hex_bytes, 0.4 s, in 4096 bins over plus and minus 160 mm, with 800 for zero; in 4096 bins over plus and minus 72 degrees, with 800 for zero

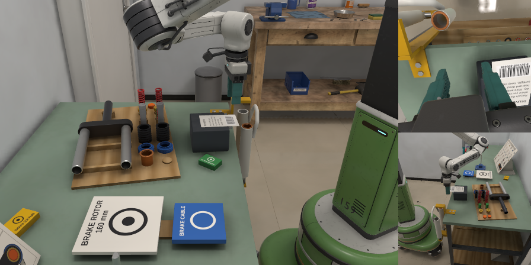R 114 441 1012, 0 100 0, 14 0 -99, 49. Base. Camera 558, 0 49 87, 100 0 0

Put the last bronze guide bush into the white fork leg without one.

406A7F7E28087F97007B2800800800
